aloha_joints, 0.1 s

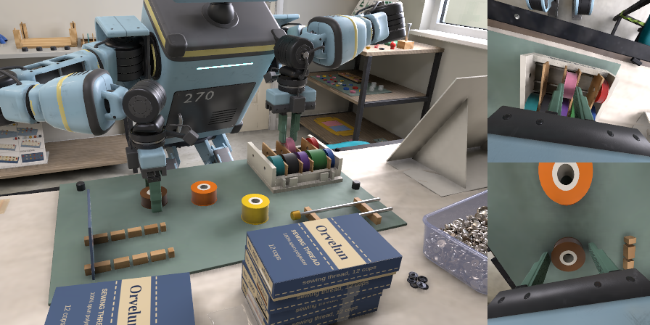R joints 115 66 -79 125 -93 93 -22, 434 -298 21, 0 0 -100, 99 -17 0, 74. L joints 145 25 -101 119 104 -80 82, 410 60 84, 0 0 -100, 15 99 1, 20. Torso joints 266. Base. Camera 1150 -496 454, -78 45 -44, 49 87 2
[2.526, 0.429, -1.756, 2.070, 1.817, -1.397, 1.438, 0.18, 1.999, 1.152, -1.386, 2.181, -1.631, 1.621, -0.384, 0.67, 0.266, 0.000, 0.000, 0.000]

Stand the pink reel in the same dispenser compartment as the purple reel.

[2.534, 0.428, -1.781, 2.076, 1.812, -1.374, 1.438, 0.31, 2.001, 1.152, -1.385, 2.183, -1.628, 1.623, -0.384, 0.61, 0.265, 0.000, 0.000, 0.000]
